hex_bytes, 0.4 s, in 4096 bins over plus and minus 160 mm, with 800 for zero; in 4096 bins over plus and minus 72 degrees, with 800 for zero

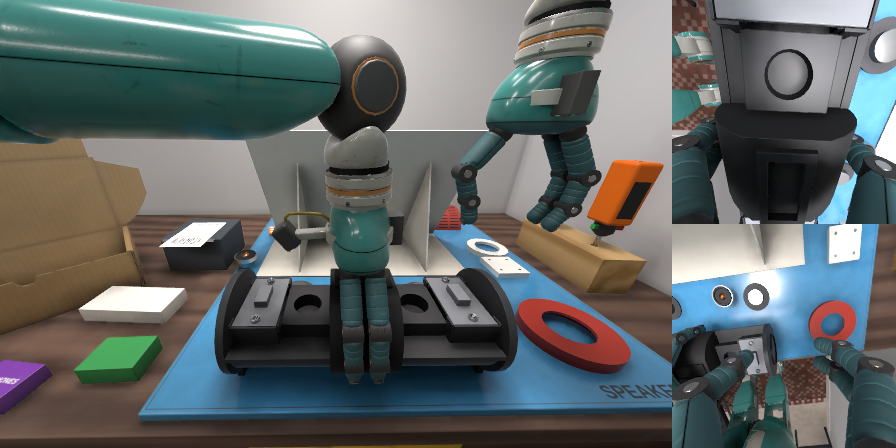R 201 92 252, 0 100 -1, 100 0 -7, 66, tips 0 -42 145, 12 41 147, -12 41 147. L 28 210 207, 4 100 1, -1 -1 100, 104, tips 0 61 146, 12 -59 147, -12 -59 147. Base. Head -9 23. Camera 1077, 0 39 92, 100 0 0

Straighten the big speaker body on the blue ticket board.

80080080080080080079F8008008008008008008008008008017FE8188018047F234F8009DB80980066F7FE80066F7FF800800800800800
